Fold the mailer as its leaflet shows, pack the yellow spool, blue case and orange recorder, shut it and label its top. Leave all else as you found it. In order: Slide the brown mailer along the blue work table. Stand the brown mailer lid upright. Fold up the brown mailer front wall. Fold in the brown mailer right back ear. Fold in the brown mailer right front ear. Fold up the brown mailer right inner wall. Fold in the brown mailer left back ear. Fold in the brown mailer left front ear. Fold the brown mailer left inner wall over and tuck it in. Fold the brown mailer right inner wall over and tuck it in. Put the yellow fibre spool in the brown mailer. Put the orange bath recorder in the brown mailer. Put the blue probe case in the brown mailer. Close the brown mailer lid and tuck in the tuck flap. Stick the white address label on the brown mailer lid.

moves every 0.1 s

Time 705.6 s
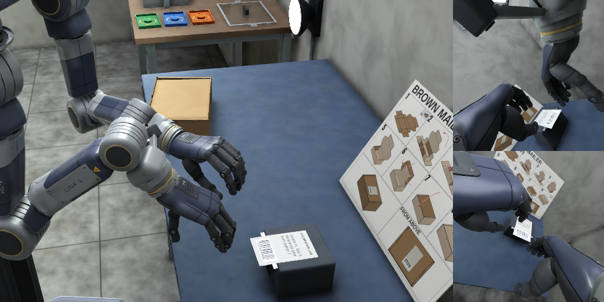C533 R488671434501600500600499495072t515503625i521590626m504590625r487591622l473591608e404670439 L499662456556574464438567540032t515477624i521430625m504429625r488429621l473427609e414670547

R497496492 L501519499494500491500
R497496490 L500523498493500490500
R498496491 L499521497494501492500
R498497493 L499518498496501493500
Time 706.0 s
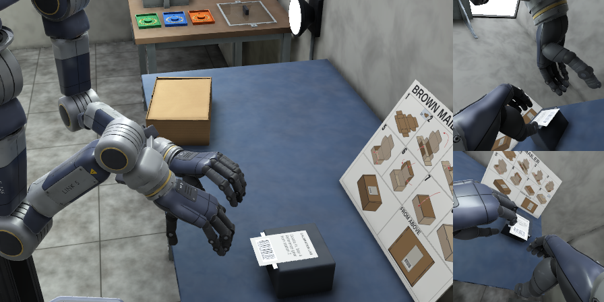C533 R487670431501600500600499495072t515503625i521590626m504590625r487591622l473591609e405670439 L500670455565563457447578534032t515477624i521430625m504429625r488429621l473427609e408670549

R498497494 L500516499496500494500
R498497494 L500516498495500494500
R498496492 L502518497495500492500
R497495490 L504521495494500490500
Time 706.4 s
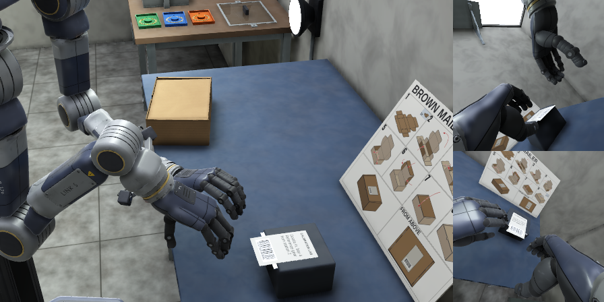C533 R487668428501600500600499495072t515503625i521590626m504590625r488591622l473591608e407670438 L501678454571554454455584530032t515477624i521430625m504429625r488429621l473427609e408670549

R497495489 L505521493493501490500
R497495488 L511515489494501493500
R497495487 L518508486497501497500
R497496492 L518502487e530496490
